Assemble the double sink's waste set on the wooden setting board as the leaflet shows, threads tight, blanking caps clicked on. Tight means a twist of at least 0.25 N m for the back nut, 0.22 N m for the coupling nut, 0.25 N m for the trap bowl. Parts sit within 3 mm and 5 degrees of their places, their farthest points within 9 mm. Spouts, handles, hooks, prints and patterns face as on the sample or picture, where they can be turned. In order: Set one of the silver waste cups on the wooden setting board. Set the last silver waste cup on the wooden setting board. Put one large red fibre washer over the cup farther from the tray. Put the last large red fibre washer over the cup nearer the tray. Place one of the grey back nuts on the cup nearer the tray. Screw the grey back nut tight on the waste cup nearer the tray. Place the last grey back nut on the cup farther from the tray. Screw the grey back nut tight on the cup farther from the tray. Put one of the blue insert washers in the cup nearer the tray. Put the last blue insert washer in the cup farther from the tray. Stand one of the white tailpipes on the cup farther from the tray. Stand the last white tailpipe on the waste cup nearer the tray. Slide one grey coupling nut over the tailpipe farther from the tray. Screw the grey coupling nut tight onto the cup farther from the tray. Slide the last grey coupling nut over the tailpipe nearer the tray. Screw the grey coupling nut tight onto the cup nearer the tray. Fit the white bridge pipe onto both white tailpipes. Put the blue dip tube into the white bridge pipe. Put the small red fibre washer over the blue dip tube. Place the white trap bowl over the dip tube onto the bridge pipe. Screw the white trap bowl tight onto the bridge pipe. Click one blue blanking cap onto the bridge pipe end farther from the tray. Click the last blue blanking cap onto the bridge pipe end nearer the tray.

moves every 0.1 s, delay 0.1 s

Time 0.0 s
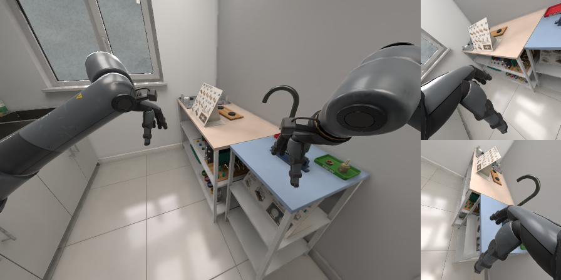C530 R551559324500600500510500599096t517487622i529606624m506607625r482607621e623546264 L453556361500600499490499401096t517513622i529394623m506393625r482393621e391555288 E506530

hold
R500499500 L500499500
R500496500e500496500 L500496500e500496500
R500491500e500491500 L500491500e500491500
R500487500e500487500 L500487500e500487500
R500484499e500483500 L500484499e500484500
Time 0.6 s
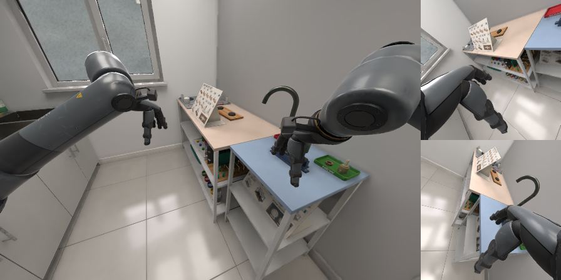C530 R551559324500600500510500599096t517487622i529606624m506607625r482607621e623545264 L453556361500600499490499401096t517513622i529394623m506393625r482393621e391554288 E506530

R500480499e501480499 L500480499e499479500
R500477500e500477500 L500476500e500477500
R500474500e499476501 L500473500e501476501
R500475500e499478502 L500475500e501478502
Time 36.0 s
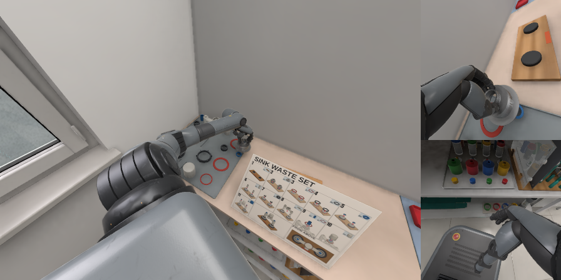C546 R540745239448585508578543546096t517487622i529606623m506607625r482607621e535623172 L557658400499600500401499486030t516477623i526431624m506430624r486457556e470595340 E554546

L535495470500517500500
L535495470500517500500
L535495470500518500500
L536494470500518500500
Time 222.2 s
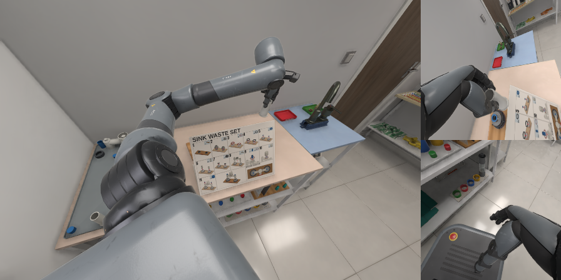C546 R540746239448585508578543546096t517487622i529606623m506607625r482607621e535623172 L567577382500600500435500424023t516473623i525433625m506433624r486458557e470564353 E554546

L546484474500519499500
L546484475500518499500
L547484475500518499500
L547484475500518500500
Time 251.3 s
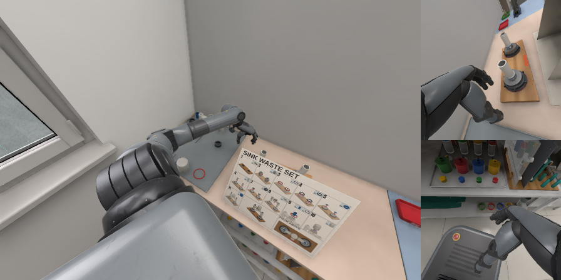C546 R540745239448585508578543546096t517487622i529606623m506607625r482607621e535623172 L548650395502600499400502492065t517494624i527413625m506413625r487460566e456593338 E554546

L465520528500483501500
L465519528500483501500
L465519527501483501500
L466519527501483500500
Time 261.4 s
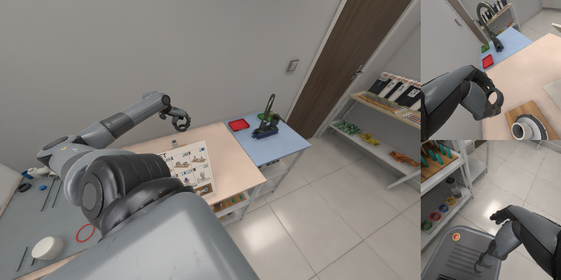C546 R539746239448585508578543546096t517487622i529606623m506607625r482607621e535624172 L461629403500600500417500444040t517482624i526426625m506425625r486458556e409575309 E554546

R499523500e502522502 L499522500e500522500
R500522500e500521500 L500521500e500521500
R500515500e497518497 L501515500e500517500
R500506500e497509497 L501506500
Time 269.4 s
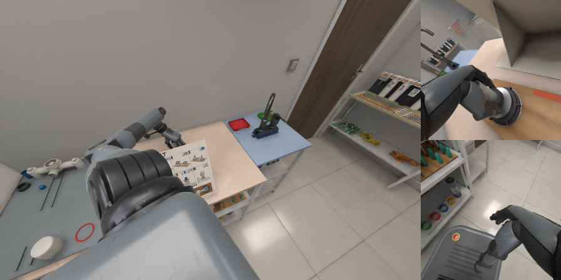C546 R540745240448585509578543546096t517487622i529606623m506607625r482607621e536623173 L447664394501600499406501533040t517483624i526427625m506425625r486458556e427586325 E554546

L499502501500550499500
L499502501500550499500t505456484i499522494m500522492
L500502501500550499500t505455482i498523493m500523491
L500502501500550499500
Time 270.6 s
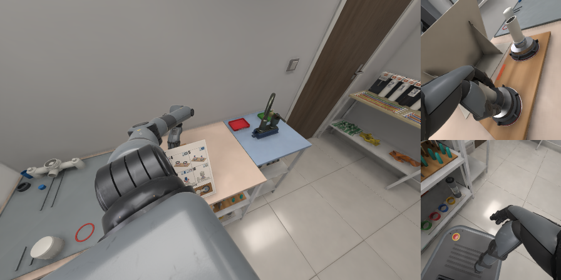C546 R540745239448585509578543546096t517487622i529606623m506607625r482607621e535623173 L446663394501600498514502599040t517482623i526426625m506425625r486458556e444585339 E554546

L500500499502492502500t500501500i500499500m500499500
L501500500501484500500t501501500m500499500
L501500499500467500500t501501500i500498500m500499500
L500500499500451500500t501501500i500498500m500498500e492498496
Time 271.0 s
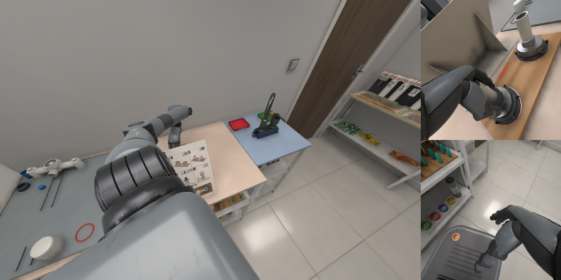C546 R540745239448585508578543546096t517487622i529606623m506607625r482607621e535623172 L446663394500600500487500599045t517485624i526424625m506423625r486458556e443584338 E554546

L500500499500444499500t500505500i500495500m500495500r500501502
L500499499500442499500t500508500i501491500m500492500r500501505
L500499498500442499500t500505500i501493500m500495500r500501505
L500498499500443499500t500501500i500498500m500498499r500501506
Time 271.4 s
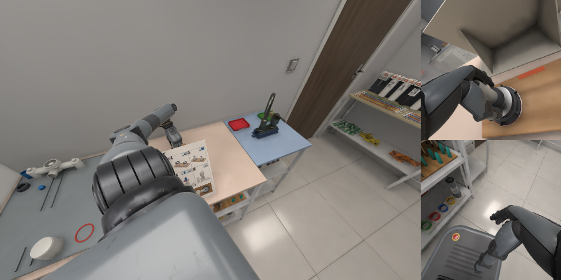C546 R540746239448585508578543546096t517487622i529606623m506607625r482607621e536623172 L447664394499600500417499556059t517492624i527416625m506416625r487459561e430584329 E554546

L501498499500442499500m500501499r500501505
L501498500500442499500r500501504
L501498500501445499500
L501499500501449500500t499499500r500500501
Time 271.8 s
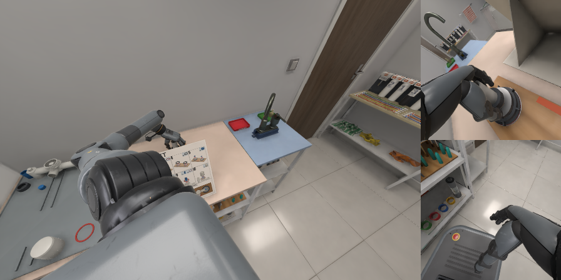C546 R540746239448585508578543546096t517487622i529606623m506607625r482607621e536623173 L447663394499600499403499474057t517490624i527417625m506417624r487460566e414585309 E554546

L501499500501465499500r500500501
L502499500501485499500
hold
hold
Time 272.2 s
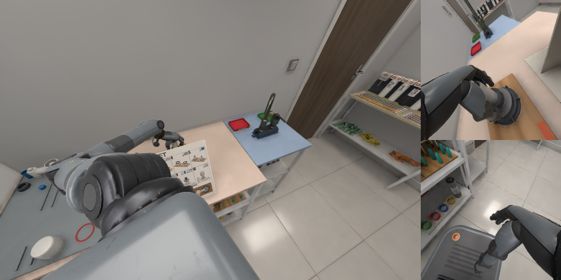C546 R540746239448585508578543546096t517487622i529606623m506607625r482607621e536623173 L447663394500600500416500445056t516490624i527417625m506417624r487460567e410583302 E554546

hold
hold
Lt500497500i500503500m500504500
L500501500500501500500t500495500i500504500m500505500
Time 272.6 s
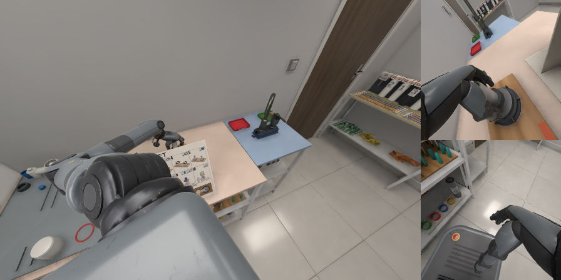C546 R540746239448585508578543546096t517487622i529606623m506607625r482607621e536623173 L447663394500600500416500445055t516489624i527417625m506418624r487460567e410583302 E554546

L500503501500503500500i500504500m500505500
L500502501500504500500t500496500i500505500m500505500
L500501500500511500500t500499500i500501500m500501500
L500501500500528501500t501486498i500506499m500505499r500500499
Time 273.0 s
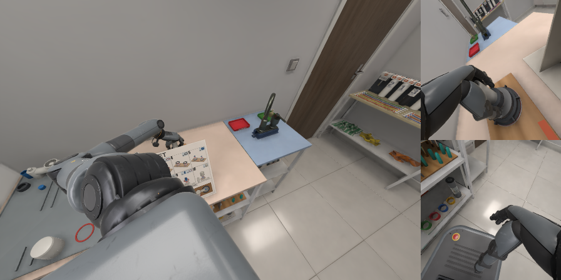C546 R540746239448585508578543546096t517487622i529606623m506607625r482607621e536623173 L447664394500600500412500453046t517486624i526422625m506423624r487460567e412584304 E554546

L500501500500544501500t502472494i499512498m500511497r500500497
L500501500500551500500t503465490i499516497m500516495
L500502500500552500500t502472493i499513498m500514496r500500497
L500502500500552500500t501474493i499513497m500515496r500500497
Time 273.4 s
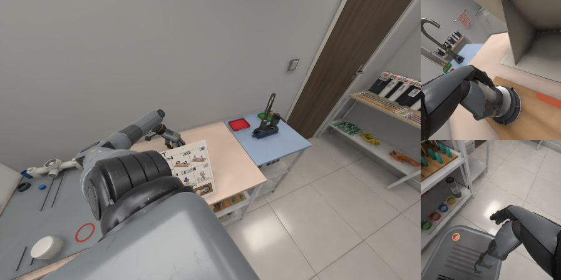C546 R540746239448585508578543546096t517487622i529606623m506607625r482607621e536623173 L447664394500600501402500522041t517482623i526424624m506424624r487460564e423586321 E554546

L500502499500552500500t501479496i499511499m500512498r500500497
L500502500500552501500t500484497i499508499m500509498r500500497
L499503500500551501500t501487498i500505499m500507499r500500497
L499503500500551501500t500491499i500503499m500505499
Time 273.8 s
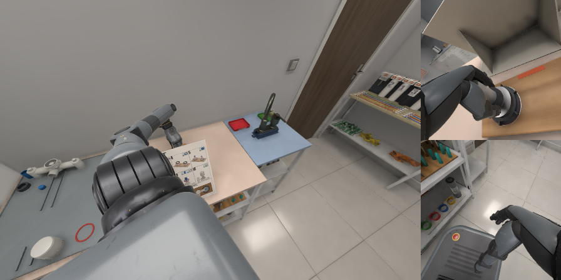C546 R540746239448585508578543546096t517487622i529606623m506607625r482607621e536623173 L446664394502600501445500583042t517483623i526425625m506424624r487460560e439585335 E554546

L499502500500551501500t500493500i500502500m500504500r500499498
L499502500500537501500t500492499m500505499
L500502500500516501500t500488499i500504500m500506499r500499499
Lt500487498i500505499m500507498r500499499
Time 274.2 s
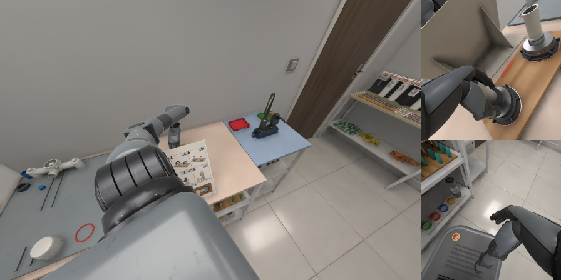C546 R540746239448585508578543546096t517487622i529606623m506607625r482607621e535623173 L446664394502600500494500600043t517484624i526424625m506424625r487459558e443584338 E554546

Lr500499499
L500500500500500500500t500489498m500506498r500499499
L500500500500499501500t500495500i500502500m500503500
L500500500500498502500t500501500i500499500m500500501r500501501
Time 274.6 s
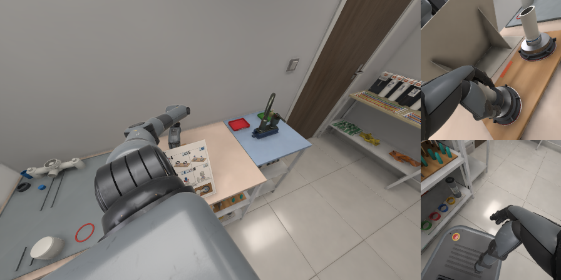C546 R540746239448585508578543546096t517487622i529606623m506607625r482607621e536623173 L446664394502600500493500600043t517484624i526425624m506424624r486458557e443584338 E554546

L500500500500494502500i500499500m500499500r500501501
L500500500500488501500t500502500i500498500m500498500
L500500500500474500500t501502500i500498500m500498499
L500500499500459500500t501504500i500496500m500496500
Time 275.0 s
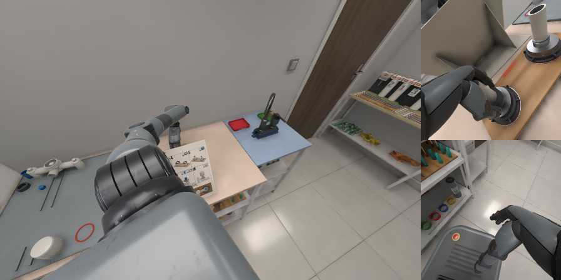C546 R540746239448585508578543546096t517487622i529606623m506607625r482607621e535623173 L446664394500600500473500596048t517486624i526422624m506421625r487459558e443585338 E554546

L500500499500450500500t500504500i500495500m500496500r500501504
L500500499500448499500r500501505
L501499499500448499500m500498500r500501506
L501499499500448499500r500500505e459502461
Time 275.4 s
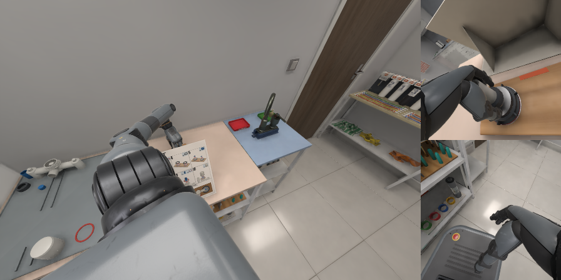C546 R540746239448585508578543546096t517487622i529606623m506607625r482607621e536623173 L447664394499600500414500551055t517490624i527418625m506418625r487460562e431586328 E554546

L501499500500448499500r500500504
L501499500500447499500
L501499500501447500500
L500499500501449500500
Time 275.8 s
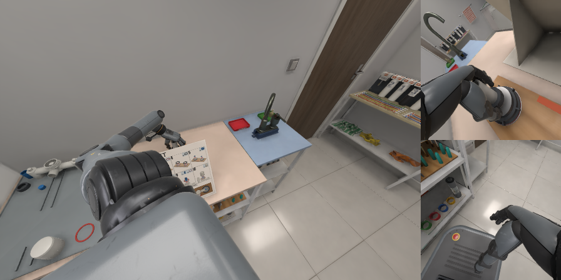C546 R540746239448585508578543546096t517487622i529606623m506607625r482607621e536623173 L447664394499600499403499476056t517490624i527418624m506417625r487460566e416587309 E554546

L501498500501463499500
L502499500501484499500
hold
hold
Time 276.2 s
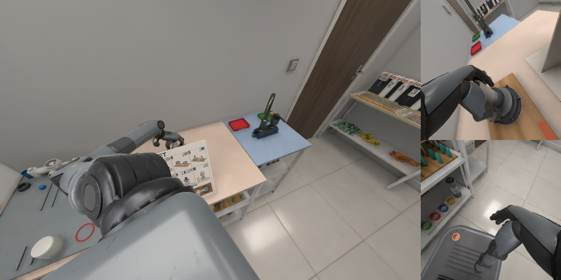C546 R540746239448585508578543546096t517487622i529606623m506607625r482607621e536623173 L447664394500600500417500445056t517490624i527418624m506417625r487460566e412587301 E554546

hold
hold
hold
L501499499
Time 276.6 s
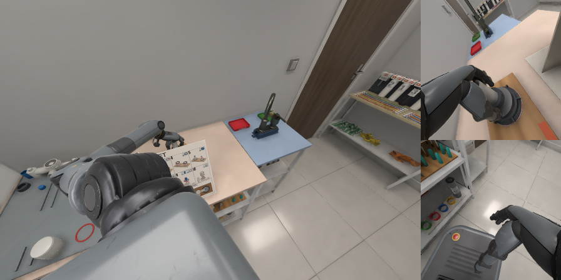C546 R540746239448585508578543546096t517487622i529606623m506607625r482607621e536623173 L447664394500600500416500445056t517490624i527418624m506417625r487460566e412587301 E554546

L501500499
hold
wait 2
Lt500496500i500504500m500504500
L500499500500501500500t500495500i500505500m500505500
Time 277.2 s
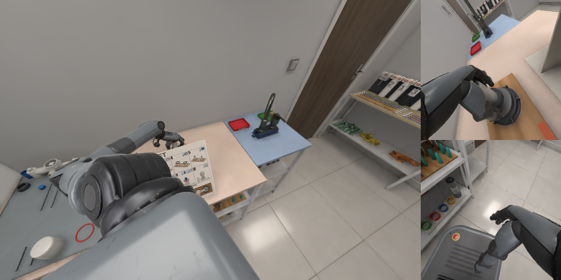C546 R540746239448585508578543546096t517487622i529606623m506607625r482607621e536623173 L447664394500600500416500445056t517490624i527418624m506417625r487460566e412587301 E554546

L500500500500503500500t500495500i500505500m500505500
L500500500500504500500t500496500i500505500m500505500
L500501500500511500500t500499500i500501500m500501500
L499501500500528500500t501488498i500505499m500505498r500500499
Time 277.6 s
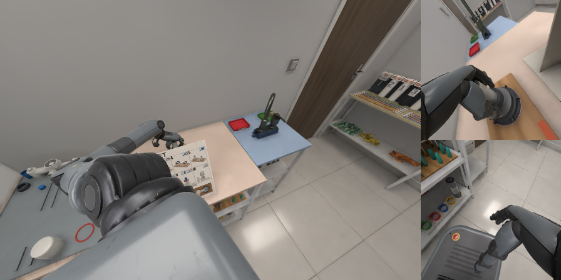C546 R540746239448585508578543546096t517487622i529606623m506607625r482607621e536623173 L447664394500600500414500450046t517485624i526424625m506423625r487460566e413587303 E554546

L499501500500544500500t502475494i499511498m500511496r500500497
L500502500500551500500t502467491i499516497m500516495
L500502500500552500500t502473494i499513498m500513497r500500497
L500501500500553500500t501474494i499514498m500514497r500500497
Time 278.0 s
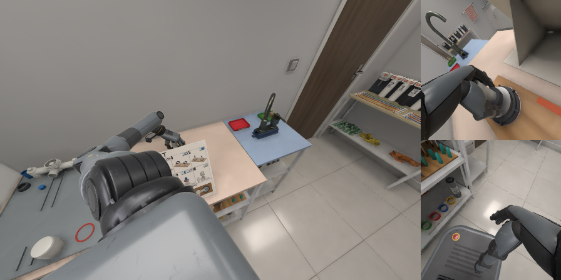C546 R540746239448585508578543546096t517487622i529606623m506607625r482607621e536623173 L447665393500600500401500511041t517482623i526425624m506424624r487460564e423587320 E554546

L501502501500552501500t501479496i499510499m500511498
L500502501500552501500t501484497i499507499m500508498r500500497
R500500500 L500502501500551501500t500488498i500505499m500505499r500500497
L500503501500552501500t499492499i500503499m500504499
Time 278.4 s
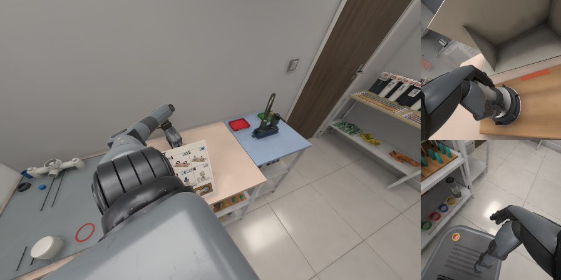C546 R540746239448585509578543546096t517487622i529606623m506607625r482607621e536623173 L447664394501600501437500577042t517483623i526425625m506425624r487460560e439585335 E554546

L499502501500551501500t499493500i500502500m500503500r500499498
L500502500500536500500t499492499i500504500m500504499
L500502500500516500500t500487498i500506499m500506498r500499499
Lt500485498i500507499m500507499r500499499
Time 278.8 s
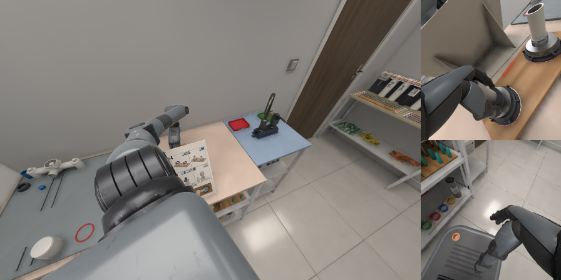C546 R539746239448585508578543546096t517487622i529606623m506607625r482607621e535623173 L446664394502600500492500600043t517484624i526425625m506424624r487459558e444585338 E554546

Lm500507499r500499499
L500500500500500500500t500487498i500506499m500506499r500499499
L501500500500499501500t500494499i500503499m500503499
L501500499500498502500t500501500i500499500m500500499r500501501
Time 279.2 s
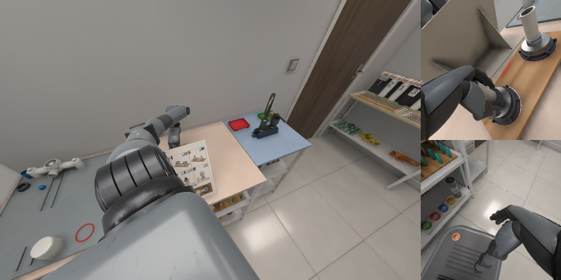C546 R540746239448585508578543546096t517487622i529606623m506607625r482607621e536623173 L446664394501600500493500600043t517484623i526425624m506424624r486458557e444585338 E554546

L501500499500494501500t500501500m500499500r500501501
L501500499500488500500t500502500i500498500m500498500
L501500499500474500500t500502500i500498500m500498500
L500500499500459500500t500503500i500496500m500496500
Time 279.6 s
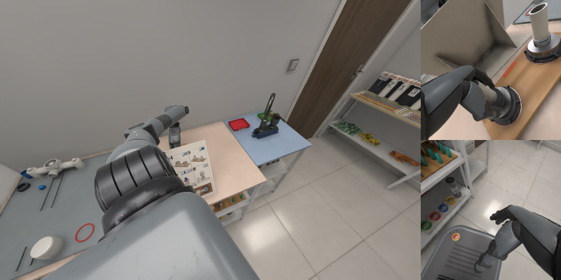C546 R540746239448585508578543546096t517487622i529606623m506607625r482607621e535623172 L447664393500600500472500596048t517487623i526423624m506422624r487458558e443585337 E554546

L499500499500450500500t500504500i501495500m500495500r500501504
L499499499500448500500t500503500i500495500r500501505
L500498500500448500500t500501500r500501506
L501498500500447499500r500500505e461504461
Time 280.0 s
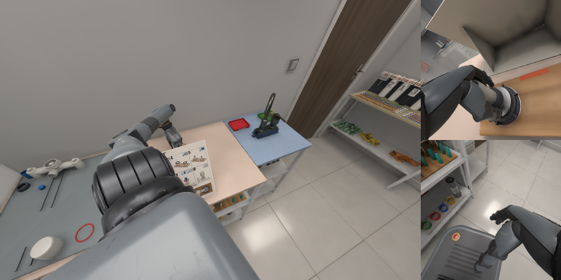C546 R540746239448585508578543546096t517487622i529606623m506607625r482607621e536623172 L447664393499600500414499550056t516490623i527418624m506417624r487460562e430587327 E554546

L501498500500448499500r500500504
L501499500500447499500
L501499500501447499500
L500499500501448500500
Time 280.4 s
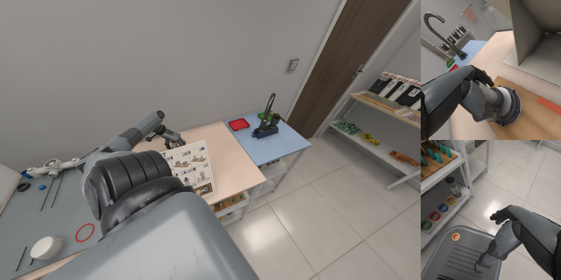C546 R540746239448585508578543546096t517487622i529606623m506607625r482607621e536623173 L447664394500600499403499475056t516490623i527417624m506417624r487460566e417589308 E554546

L501498500501463500500
L502499500501484499500e493498487
hold
hold
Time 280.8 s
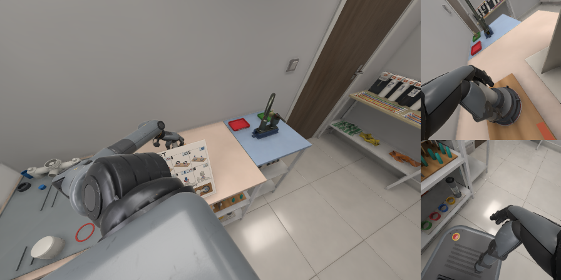C546 R540746239448585509578543546096t517487622i529606623m506607625r482607621e535623173 L447664394500600500417500444056t516490623i527417624m506417624r487460566e412589300 E554546

hold
hold
Lt500496500i500504500m500504500
L501501500500501500500t500495500i499505500m500505500
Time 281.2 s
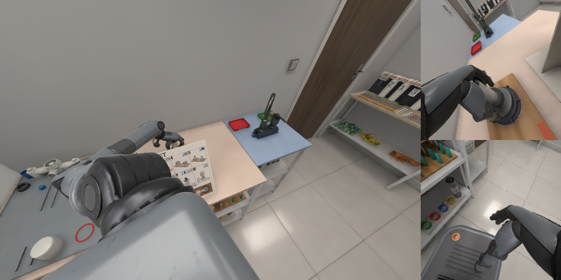C546 R540746239448585508578543546096t517487622i529606623m506607625r482607621e536623173 L447664394500600500417500444055t517489624i527418624m506418624r487460566e413589300 E554546

L501502501500503500500t500495500i499505500
L501501501500504500500t500495500i500505500m500505500
L500501500500510500500t501494500i500502500m500502500
L500501499500528501500t502478496i499509499m500508498r500500498
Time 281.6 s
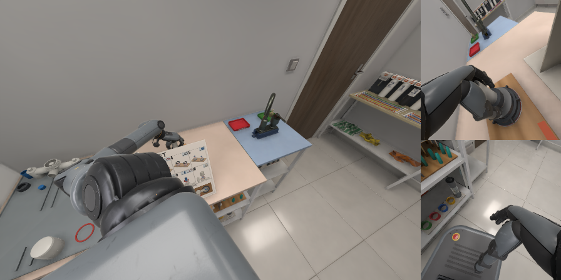C546 R540746239448585508578543546096t517487622i529606623m506607625r482607621e536623173 L447664394500600500413500451045t517485624i526424624m506423624r487460566e414589302 E554546

L500501500500545501500t503466491i499515497m500514495r500500497
L500502500500551500500t502469491m500515495
L501502500500552500500t501472493m500515496r500500497
L501502500500552500500t501476495i499513498m500513497r500500497
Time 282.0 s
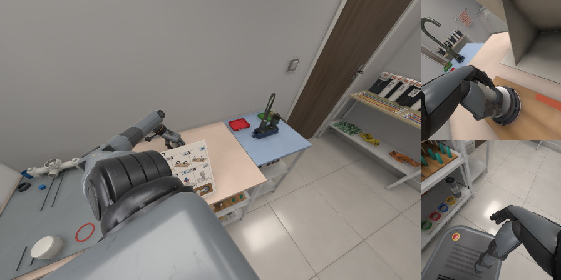C546 R540746239448585508578543546096t517487622i529606623m506607625r482607621e536623173 L447665393500600501402500519041t517482623i526425624m506424624r487460563e423588319 E554546

L501502500500553500500t500481497i499509499m500509499
L501502501500553501500t500485497i500506499m500507499r500500497
L500503501500552501500t500489499i500504500m500504500
L500503501499552501500t499493499i500502500m500503500r500499497
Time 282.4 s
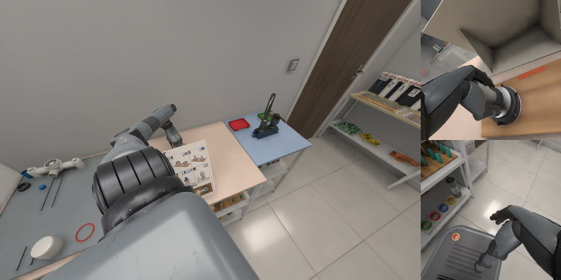C546 R540746239448585509578543546096t517487622i529606623m506607625r482607621e536623173 L447665394501600501444499583042t517484623i526425624m506424624r487460560e439586335 E554546

L500502501500552501500
L500502501500537501500t499491499m500504499
L500502500500516501500t499490499i500504500m500505499r500499499
Lt499488498i500505499m500506498
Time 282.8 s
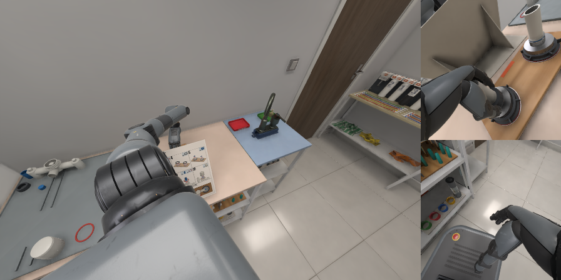C546 R540746239448585508578543546096t517487622i529606623m506607625r482607621e536623173 L446664394501600500492500600043t517484624i526425625m506424625r487458558e443585338 E554546

Li500506499r500499499
L500500500500500500500t500489499i500505500
L500500500500499500500t500495500i500502500m500502500
L501500500500498501500t500501500i500499500m500500501
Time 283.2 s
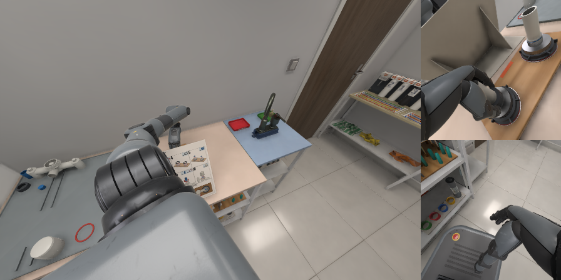C546 R540746239448585508578543546096t517487622i529606623m506607625r482607621e536623173 L446664394501600500492500600043t517484624i526425625m506424624r486457557e443585338 E554546

L501500499500494501500t500501500i500499500m500499500r500501501
L501500499500488500500t500502500i500498500m500498500
L500500500500472500500t500502500i500497500m500498500
L500500500500455500500t500504500i500496500m500496500
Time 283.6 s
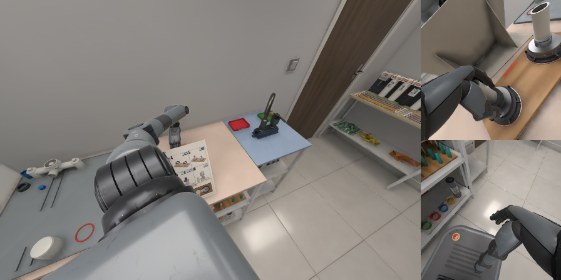C546 R540746239448585508578543546096t517487622i529606623m506607625r482607621e535623172 L446664393500600500470500595048t516486624i526423625m506422625r487458558e442585337 E554546

L500500499500445499500i501494500m500495500r500501504
L500499499500442499500r500501505
L500499499500441499500m500498500r500501506
L501498500500441499500r500500505e458506453
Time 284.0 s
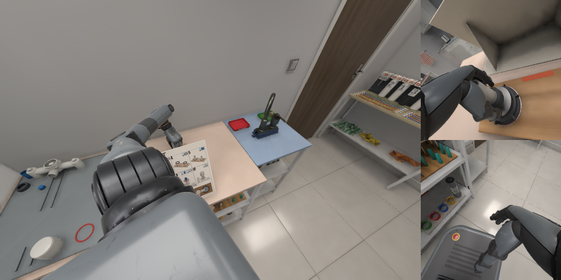C546 R540746239448585508578543546096t517487622i529606623m506607625r482607621e536623172 L447665393499600500409500541056t516490624i527417625m506417625r487460562e429588324 E554546

L501498501500442500500r500500504
L502499501501442500500
L501499500501459499500
L501498500501482498500
